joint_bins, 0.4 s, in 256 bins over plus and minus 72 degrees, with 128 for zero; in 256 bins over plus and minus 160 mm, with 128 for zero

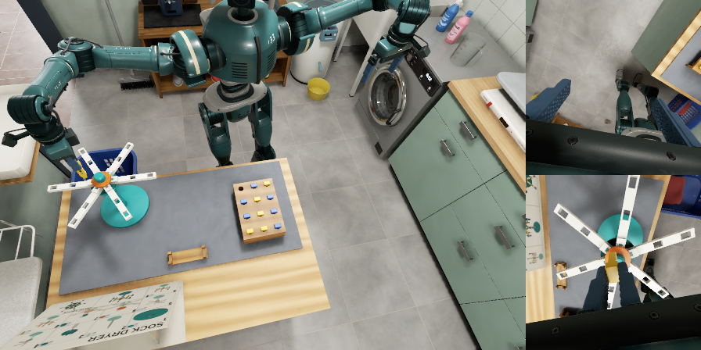R joints 62 111 -48 86 -82 102 65, 247 -649 350, 7 -4 -100, -99 -8 -6, 15. L joints 139 53 -110 92 120 -109 39, 414 302 462, 0 0 -100, 0 -100 0, 110. Torso joints 480. Base. Camera 847 -429 1070, -39 29 -87, 49 87 7

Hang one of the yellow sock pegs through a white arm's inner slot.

123 125 119 105 128 123 141 0 128 128 128 128 128 128 128 255 128 128 128 128
